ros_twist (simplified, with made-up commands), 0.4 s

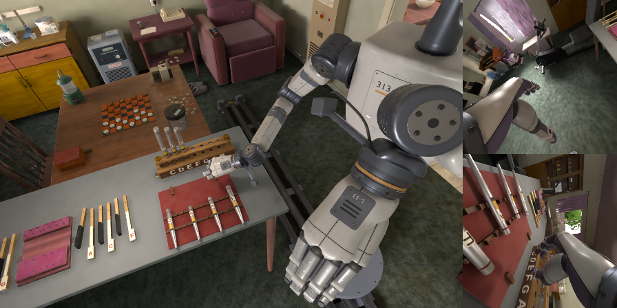R 387 -497 909, 1 -66 -75, 95 -22 21, 29, tips 15 25 124, 23 69 125, 6 69 125, -10 40 66, -21 39 60. L 572 88 1416, 0 0 -100, -100 0 0, 96, tips 15 12 123, 21 -106 124, 4 -106 125, -13 -107 122, -28 -104 102. Base. Camera 748 147 1816, -40 -55 -74, -74 67 -10

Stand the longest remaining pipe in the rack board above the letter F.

right_twist: {linear: {x: -0.011, y: 0.124, z: -0.038}, angular: {x: 0.63, y: -0.27, z: -0.01}}
right_gripper: {position: 0.029}
right_thumb: {thumb_x: 0.000, thumb_y: 0.000, thumb_z: 0.000}
right_index: {index_x: 0.000, index_y: 0.000, index_z: 0.000}
right_middle: {middle_x: 0.000, middle_y: 0.000, middle_z: 0.000}
right_ring: {ring_x: 0.000, ring_y: 0.000, ring_z: 0.000}
right_little: {little_x: 0.000, little_y: 0.000, little_z: 0.000}
left_twist: {linear: {x: 0.000, y: 0.000, z: 0.000}, angular: {x: 0.00, y: 0.00, z: 0.00}}
left_gripper: {position: 0.096}
left_thumb: {thumb_x: 0.000, thumb_y: 0.000, thumb_z: 0.000}
left_index: {index_x: 0.000, index_y: 0.000, index_z: 0.000}
left_middle: {middle_x: 0.000, middle_y: 0.000, middle_z: 0.000}
left_ring: {ring_x: 0.000, ring_y: 0.000, ring_z: 0.000}
left_little: {little_x: 0.000, little_y: 0.000, little_z: 0.000}
cmd_vel: {linear: {x: 0.000, y: 0.000}, angular: {z: 0.000}}
